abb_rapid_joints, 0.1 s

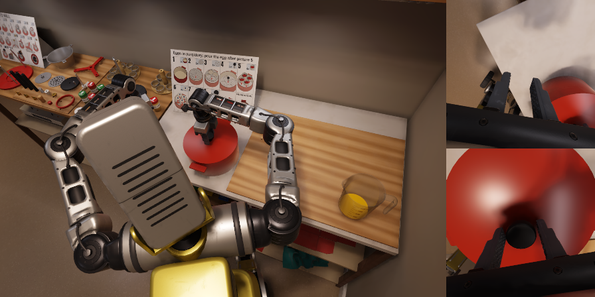R joints 85 17 -82 75 -96 96 -8, 510 -58 131, 0 0 -100, 91 -42 0, 47. L joints 108 24 -110 60 110 -88 -122, 570 184 202, 0 0 -100, 42 -91 0, 30. Torso joints 381. Base. Camera -163 -129 964, 59 2 -81, -12 -99 -12
T_ROB_R: MoveAbsJ [85.3,16.7,-81.7,75.0,-96.2,95.6,-7.6], vmax, fine, tool0;
T_ROB_R: g_MoveTo 47.1;
T_ROB_L: MoveAbsJ [107.9,23.7,-109.7,59.9,110.2,-88.0,-122.2], vmax, fine, tool0;
T_ROB_L: g_MoveTo 30.2;
Set_torso [381.2];
Set_base [0.0,0.0,0.0];

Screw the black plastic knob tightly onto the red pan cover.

T_ROB_R: MoveAbsJ [85.9,16.8,-82.5,75.1,-95.6,95.1,-34.5], vmax, fine, tool0;
